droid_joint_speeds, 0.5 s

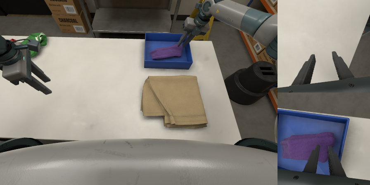R joints 75 36 -86 66 -90 68 -151, 759 -267 867, 11 24 -96, -1 -97 -24, 24. L joints 84 79 -86 139 88 -90 -8, 386 377 999, 0 0 -100, -93 -37 0, 50. Torso joints 756. Base. Head 0 63. Camera 119 1 1461, 45 0 -89, 0 -100 0

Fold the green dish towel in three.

[0.22, 0.15, -0.04, 0.52, -0.06, 0.28, 0.43, 0.71, 0.00, 0.00, 0.00, 0.00, 0.00, 0.00, 0.00, 0.61, 0.000, 0.000, 0.000, 0.000, 0.00, 0.00]
